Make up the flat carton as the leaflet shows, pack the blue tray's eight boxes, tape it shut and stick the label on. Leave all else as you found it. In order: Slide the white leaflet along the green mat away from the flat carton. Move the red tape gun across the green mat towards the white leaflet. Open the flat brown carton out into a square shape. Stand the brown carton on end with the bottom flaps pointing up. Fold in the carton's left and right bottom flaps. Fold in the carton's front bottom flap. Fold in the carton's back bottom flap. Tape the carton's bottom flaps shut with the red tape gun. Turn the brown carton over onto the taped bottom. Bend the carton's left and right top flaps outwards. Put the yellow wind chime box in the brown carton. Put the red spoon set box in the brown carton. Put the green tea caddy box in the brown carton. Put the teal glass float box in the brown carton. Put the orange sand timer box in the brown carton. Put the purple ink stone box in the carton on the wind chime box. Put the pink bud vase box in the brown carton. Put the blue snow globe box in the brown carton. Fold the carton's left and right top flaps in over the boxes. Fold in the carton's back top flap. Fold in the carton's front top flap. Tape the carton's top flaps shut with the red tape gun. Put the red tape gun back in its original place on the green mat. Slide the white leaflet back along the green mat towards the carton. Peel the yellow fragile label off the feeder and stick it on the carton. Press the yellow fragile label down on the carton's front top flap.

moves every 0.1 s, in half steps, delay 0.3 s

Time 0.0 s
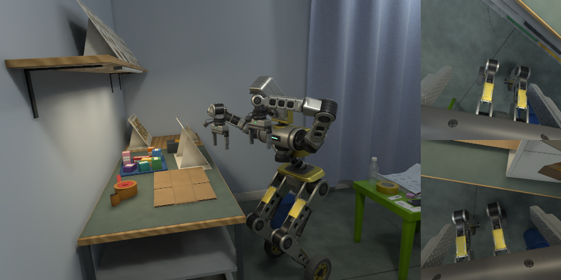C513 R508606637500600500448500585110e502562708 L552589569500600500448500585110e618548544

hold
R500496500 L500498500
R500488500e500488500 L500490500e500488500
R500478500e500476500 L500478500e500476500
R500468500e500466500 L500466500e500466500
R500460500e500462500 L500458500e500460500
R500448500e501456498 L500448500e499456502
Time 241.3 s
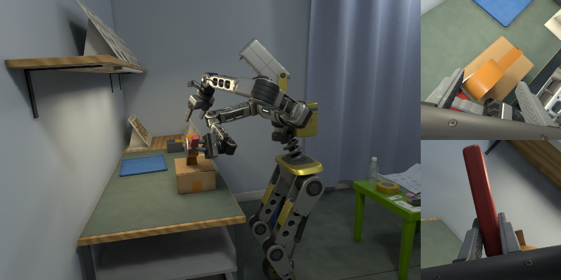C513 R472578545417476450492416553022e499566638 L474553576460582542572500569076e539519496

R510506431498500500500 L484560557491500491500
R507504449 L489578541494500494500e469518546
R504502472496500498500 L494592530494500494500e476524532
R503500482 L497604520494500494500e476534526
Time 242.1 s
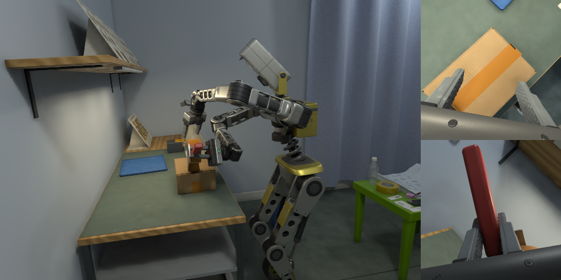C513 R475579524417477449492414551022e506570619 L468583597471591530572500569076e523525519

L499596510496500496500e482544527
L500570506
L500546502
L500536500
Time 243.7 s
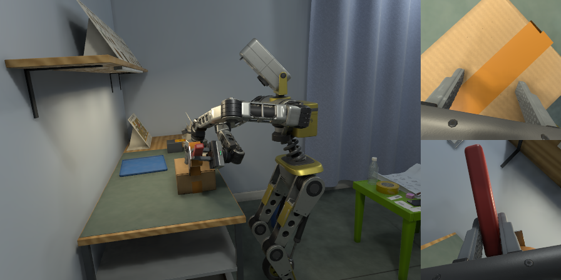C513 R476580516417476450492416553022e511571612 L468613599474593526572500569076e517539526

R495508514
R495508508
R494514506
R496522504
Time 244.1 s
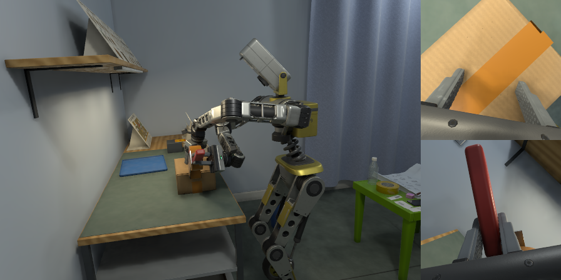C513 R477584518417477449492415551022e511573613 L468613599474593526572500569076e517539526

R496528502
R496528502
R496528504e506518506
R496526504e508524505
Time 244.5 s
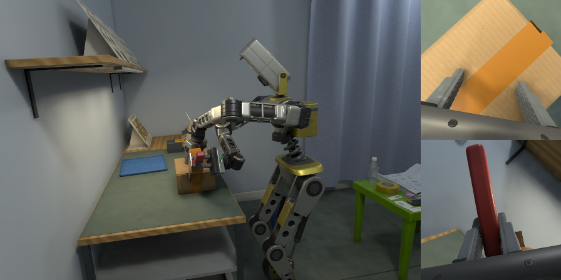C513 R476588518417477449492415551022e512575613 L468613599474593526572500569076e517539526

R494518504
R494504506
R493482518492500499500
R490464535478502497500
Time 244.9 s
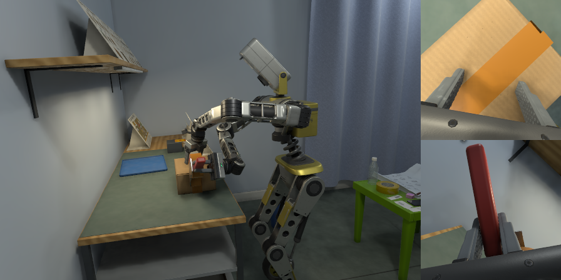C513 R477593518417477449492415551022e514579613 L468613599474593526572500569076e517539526

R489458543472502496500
R489458545470500496500
R491460547470500496500
R493466545470500498500e486498527
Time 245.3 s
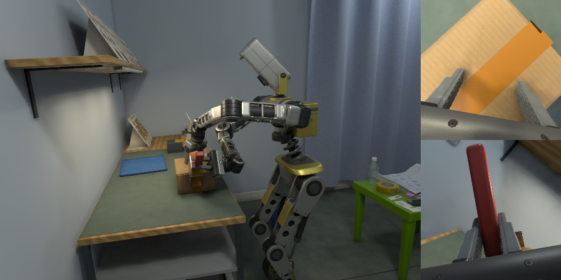C513 R475587524416472453490424564022e511580617 L468613599474593526572500569076e517539526

R494482526482500499500
R496494502
R502502472510502501500
R507508449516502501500
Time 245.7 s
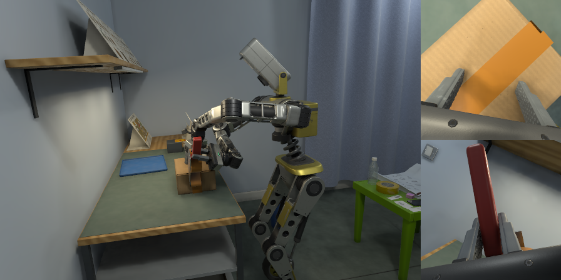C513 R474581532416465459488439578022e509580623 L468613599474593526572500569076e517539526

R503508460512500501500
hold
R498502500
hold
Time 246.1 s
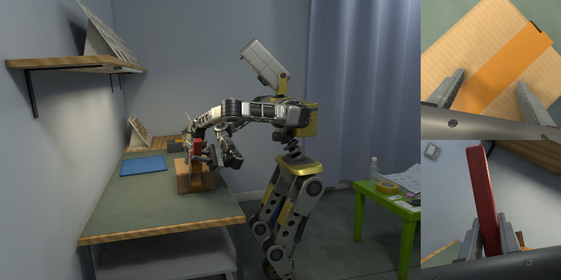C513 R475582524416467458489434574022e512580617 L468613599474593527572500569076e517539526

L500508498
L500460494502498502500
L499402490504498504500e518446473
L499360488508498507500e526428466
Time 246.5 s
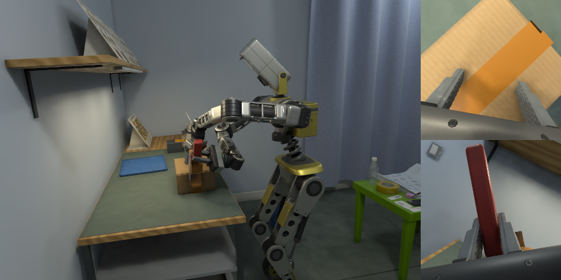C513 R475582524416467457489434574022e512580617 L468613599474593526572500569076e517539526

L503356488508498507500e530434466
L501360488508498507500e530442472
L501362488506498508500e531448476
L505372478506498508500e532454472
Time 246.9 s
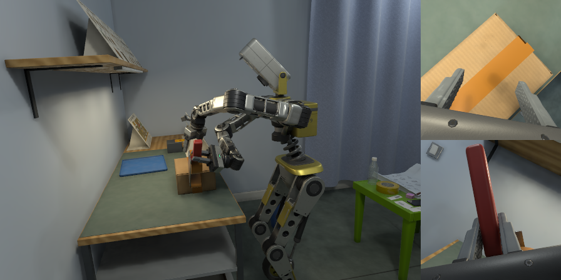C513 R475582524416467457489434574022e512580617 L468589597470590530571500571076e522527520

R500498500 L510386465508498507500e536462460
L518408443511498509500e544474439
L527430422511498511500
L538454399511496513500
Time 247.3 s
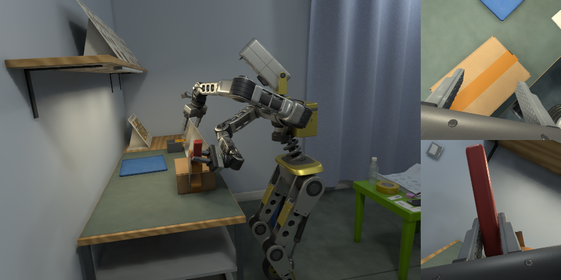C513 R475582525416467457489434574022e512580617 L469562592464587535570500572076e529517513

L545468385513496513500
L548478377513496511500e597534390
L548482375513496511500
L546486375511498511500
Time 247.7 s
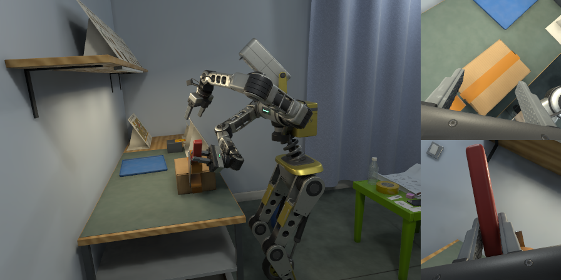C513 R475582525416467457488434574022e512580617 L477550572455580541568501573076e544518492

L544494373511498511500
L542504371
L540514369
L536518368
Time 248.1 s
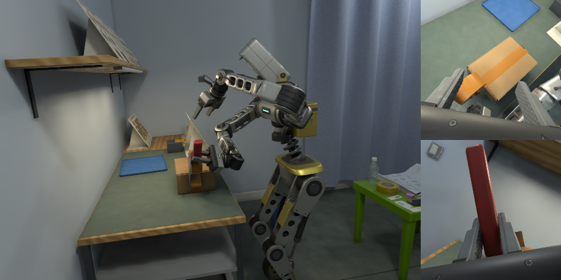C513 R475582524416467457488433574022e512580617 L487547545447571546566500575076e567530473

R500492498504500502500 L536524366
R503456484510500501500 L536524368
R504418474514502501500e485448491 L536524368
R505406484514500503500e480442497 L536522368
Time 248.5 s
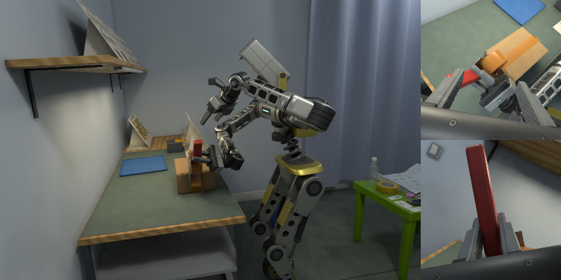C513 R475582524416467457489433573022e512580617 L496550517447570547566500575076e586543467

R501418510510500501500e475454518 L533526382498500498517
R491440549502500500500e467472548 L510534461494508494500
R487458581494500500500e463482574 L487540545489518491520
R482472603490500501500e465492588 L474544590485524487500
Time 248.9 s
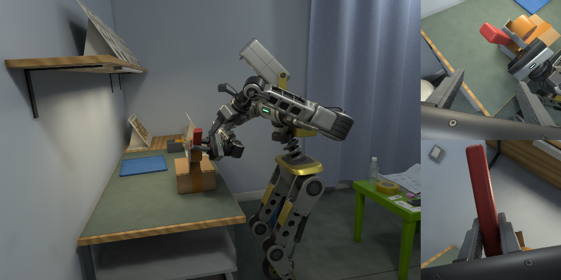C513 R476565522416470455489427568022e508570617 L504555490447571547566500575090e597549467

R483474609488500501500e470492598 L474544592485524487500
R485476611488500501500e478492602 L475544588485524489500e440470506
R483476611490500499500e486492601 L475544588485524491500
R483476611490500499500e493488607 L476542590485522491500
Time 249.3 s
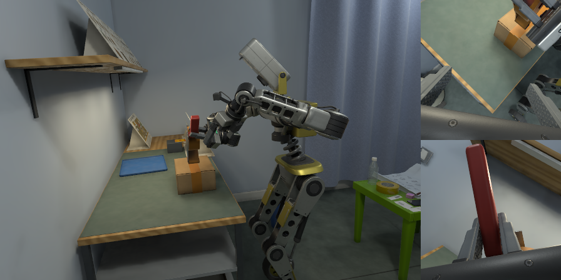C513 R472558542416468456489432572022e500567635 L500564503461579547577500564110e588546467

R483476611488500501500e501488606 L479542581487520491500
R483476611488500501500e511490608 L487526551492514495500
R485478611492498495500e521486613 L497510518
R501494604504488472500e534464634
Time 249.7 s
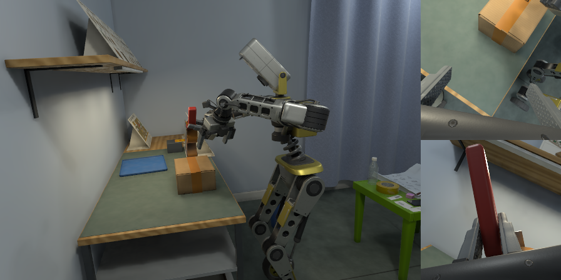C513 R469553565415466459488438577022e498565657 L494573522474586544586500550110e574540469

R518514597517476449500e556440651
R528520588522470442500e578430651 L500498500
R529520582523472444500e595428634 Le500500500
R526516570519476451500e597432608
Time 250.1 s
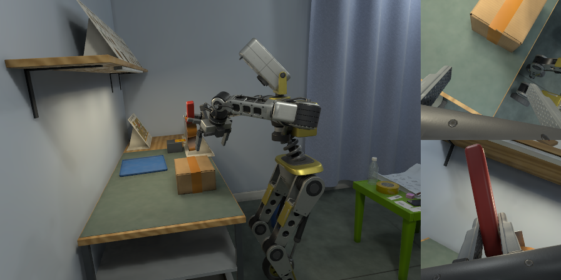C513 R468552587414484452469441575022e505558685 L494575524476587544588500548110e572539470

R524514559515480459500e587448577
R519512551514482465500e578464559
R519512549514484467500
R519510549516484467500
